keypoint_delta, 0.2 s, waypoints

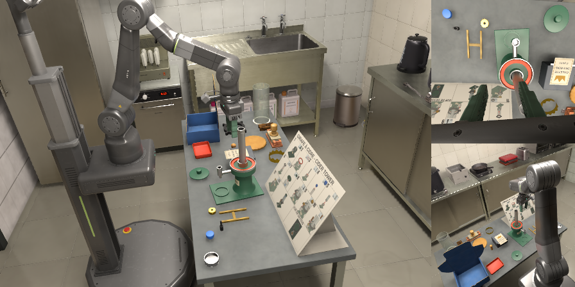R 7 641 1130, -1 100 0, -27 -1 96, 44. Base. Camera 952, -4 52 85, 100 8 0

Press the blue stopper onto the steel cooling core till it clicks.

R474535458498501499501501500 B500500500
